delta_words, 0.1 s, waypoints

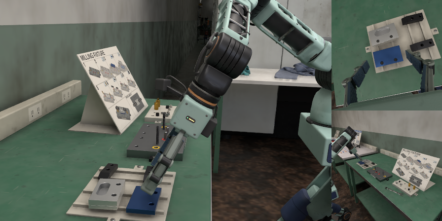R -15 309 683, -47 88 6, 12 0 99, 109. Base. Camera 387, 1 25 97, 100 -3 0

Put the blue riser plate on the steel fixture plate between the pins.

R down 3 away 1 tipnear 1 B500500500
